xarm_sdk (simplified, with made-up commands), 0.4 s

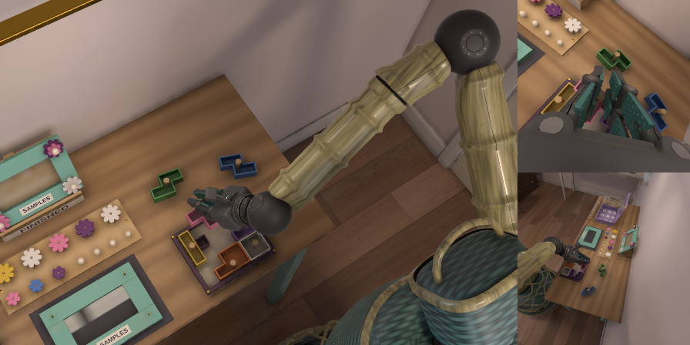R 523 262 125, 54 39 -75, 58 -81 0, 12. Camera 19 475 1532, 34 -23 -91, -37 -92 10
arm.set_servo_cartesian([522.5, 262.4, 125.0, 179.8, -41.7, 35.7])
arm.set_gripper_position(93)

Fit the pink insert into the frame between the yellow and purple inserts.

arm.set_servo_cartesian([507.6, 262.1, 92.7, 180.0, -41.5, 35.2])
arm.set_gripper_position(0)
